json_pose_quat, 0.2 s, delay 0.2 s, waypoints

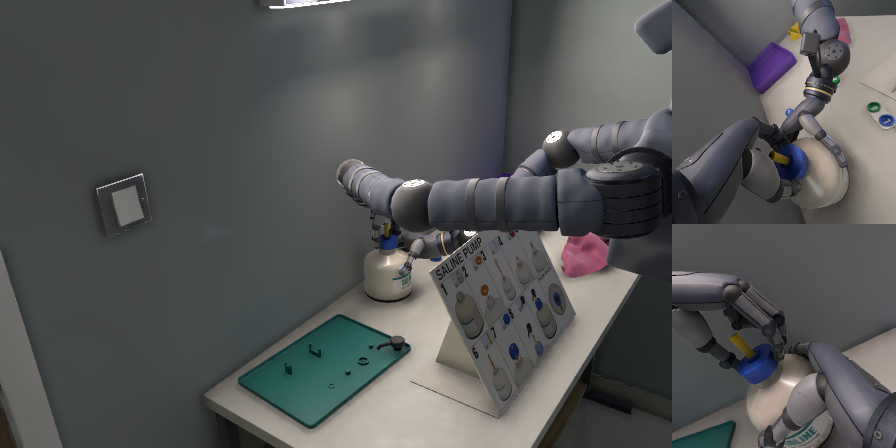R 648 99 85, 31 86 -39, 94 -34 0, 96, tips 15 -19 119, 21 109 122, 4 109 123, -12 108 121, -28 104 102. L 652 99 149, 1 0 -100, -5 100 0, 45, tips 14 -13 125, 24 -74 126, 6 -71 126, -10 -43 56, -22 -42 51. Base. Camera -218 1121 775, 66 -64 -40, -71 -70 -6
{"right": {"position": [0.648, 0.099, 0.085], "rotation": [0.316, -0.682, -0.481, -0.451], "gripper": 0.096, "thumb": [0.015, -0.019, 0.119], "index": [0.021, 0.109, 0.122], "middle": [0.004, 0.109, 0.123], "ring": [-0.012, 0.108, 0.121], "little": [-0.028, 0.104, 0.102]}, "left": {"position": [0.652, 0.099, 0.149], "rotation": [0.005, -0.025, 1.000, 0.002], "gripper": 0.045, "thumb": [0.014, -0.013, 0.125], "index": [0.024, -0.074, 0.126], "middle": [0.006, -0.071, 0.126], "ring": [-0.010, -0.043, 0.056], "little": [-0.022, -0.042, 0.051]}, "base": [0.000, 0.000, 0.000]}

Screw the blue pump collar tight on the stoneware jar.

{"right": {"position": [0.649, 0.097, 0.085], "rotation": [0.319, -0.679, -0.483, -0.451], "thumb": [0.012, -0.008, 0.122], "index": [0.020, 0.095, 0.126], "middle": [0.005, 0.104, 0.124], "ring": [-0.012, 0.100, 0.123], "little": [-0.028, 0.105, 0.102]}, "left": {"position": [0.650, 0.098, 0.148], "rotation": [0.000, 0.040, 0.999, 0.001], "gripper": 0.048, "thumb": [0.014, -0.011, 0.125], "index": [0.024, -0.077, 0.126], "middle": [0.006, -0.074, 0.126], "ring": [-0.011, -0.042, 0.056]}, "base": [0.000, 0.000, 0.001]}
